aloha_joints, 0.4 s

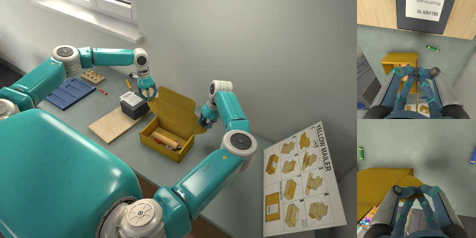R joints 83 36 -73 60 -82 83 -5, 580 -156 977, -4 17 -99, -71 -70 -9, 3, tips 0 -9 121, 9 0 122, 0 7 122, -8 0 122. L joints 88 39 -84 63 108 -77 -95, 575 159 979, -3 -18 -98, 70 70 -15, 3, tips 0 8 122, 9 0 122, 0 -8 122, -9 0 122. Torso joints 474. Base. Camera -54 -404 1699, 59 36 -72, 55 -83 3
[1.545, 0.674, -1.473, 1.096, 1.884, -1.338, -1.665, 0.02, 0.000, 0.008, 0.122, 0.009, 0.000, 0.122, 0.000, -0.008, 0.122, -0.009, 0.000, 0.122, 1.453, 0.620, -1.267, 1.040, -1.433, 1.457, -0.091, 0.02, 0.000, -0.009, 0.121, 0.009, 0.000, 0.122, 0.000, 0.007, 0.122, -0.008, 0.000, 0.122, 0.474, 0.000, 0.000, 0.000]

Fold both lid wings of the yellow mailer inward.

[1.550, 0.714, -1.486, 1.193, 1.859, -1.297, -1.455, 0.00, 0.000, -0.003, 0.115, -0.005, 0.000, 0.113, 0.000, 0.007, 0.112, 0.004, 0.000, 0.114, 1.446, 0.665, -1.275, 1.149, -1.453, 1.421, 0.122, 0.00, 0.000, 0.000, 0.116, -0.006, 0.000, 0.113, 0.000, -0.009, 0.112, 0.008, 0.000, 0.112, 0.474, 0.000, 0.000, 0.000]
